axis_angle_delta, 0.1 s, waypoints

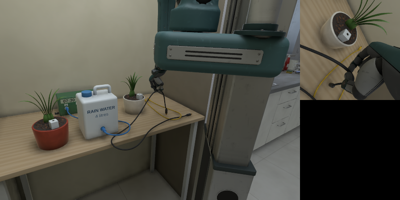R 185 -365 160, -33 -7 -94, 71 -68 -20, 0, tips 18 37 107, 19 53 108, 7 45 63. Base. Camera 87 574 466, 14 -92 -35, -98 -17 4

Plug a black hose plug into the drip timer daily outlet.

position: 1.1 0.1 2.2; rotation: -0.38 -0.03 -0.93 0.6; gripper: 0.1; thumb: 0.1 0.8 -0.4; index: 0.2 -0.9 -0.5; middle: 0.0 0.0 0.1
base: 0.0 0.0 0.0
